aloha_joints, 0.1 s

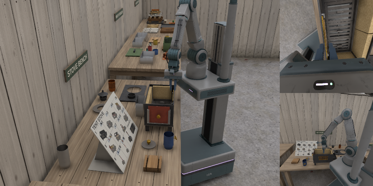R joints -7 14 29 134 -12 34 -16, 348 193 908, 0 1 -100, 87 -49 0, 14. Torso joints 487. Base. Camera 1087 1587 1625, -31 -85 -43, -94 35 -2
[-0.122, 0.243, 0.512, 2.333, -0.205, 0.600, -0.273, 0.13, 0.487, 0.000, 0.000, 0.000]

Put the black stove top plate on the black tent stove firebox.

[-0.028, 0.165, 0.507, 2.332, -0.125, 0.665, -0.368, 0.16, 0.486, 0.000, 0.000, 0.000]
